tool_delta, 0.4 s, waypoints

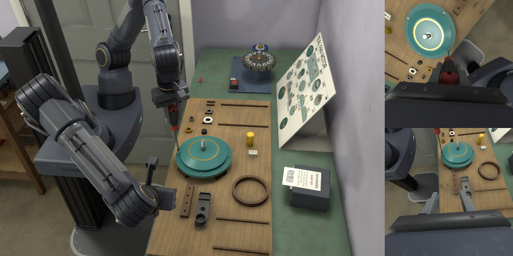R -129 746 594, 12 71 70, 99 0 -16, 50. L -112 750 909, 0 100 0, -92 0 -40, 31. Base. Camera 958, -4 66 75, 100 6 0

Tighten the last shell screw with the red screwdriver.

R500500500500500500500 L503502500500500396469 B500500500
